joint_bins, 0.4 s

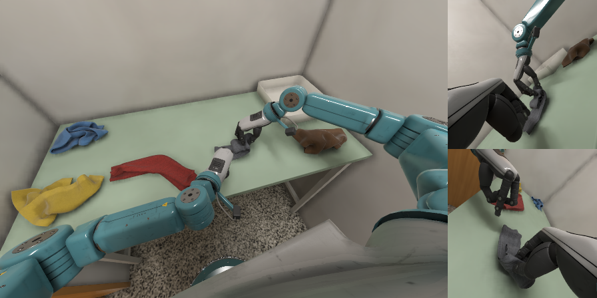R joints 54 62 -54 102 90 -53 -34, 493 -253 844, 3 5 -100, 49 87 6, 5, tips 14 34 125, 22 53 126, 4 55 126. L joints 56 10 -89 111 -16 -64 70, 422 -150 861, 42 -35 -84, -65 53 -55, 0, tips 21 -44 80, 17 -47 124, 6 -44 75. Torso joints 258. Base. Head -22 52. Camera 157 -28 1306, 57 -23 -79, -38 -93 0

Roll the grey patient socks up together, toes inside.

160 104 115 123 108 75 144 0 128 128 128 128 128 128 128 128 128 125 128 129 131 124 121 129 0 128 128 128 128 128 128 128 128 128 128 128 128 128 128 128
